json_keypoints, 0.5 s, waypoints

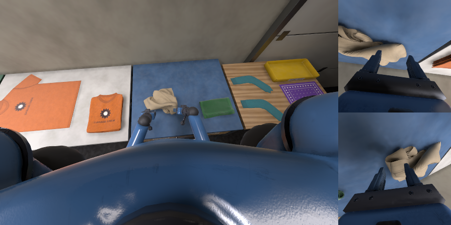R 455 -117 875, 47 30 -83, 0 94 34, 52. L 453 108 894, 61 -6 -79, 9 100 0, 70. Base. Head -6 67. Camera 88 -6 1725, 38 -4 -92, -11 -99 0
{"right": {"points": [397.8, -153.3, 974.5, 454.8, -151.3, 862.9, 454.6, -83.5, 887.3]}, "left": {"points": [380.1, 114.8, 989.1, 457.5, 152.9, 894.4, 449.5, 63.3, 894.5]}, "base": [0.0, 0.0, 0.000], "head": [-0.106, 1.174]}

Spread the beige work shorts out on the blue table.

{"right": {"points": [417.3, -140.8, 939.5, 473.8, -138.2, 827.7, 473.7, -70.6, 852.3]}, "left": {"points": [380.1, 114.9, 989.1, 457.6, 153.0, 894.3, 449.6, 63.3, 894.5]}, "base": [0.0, 0.1, 0.000]}
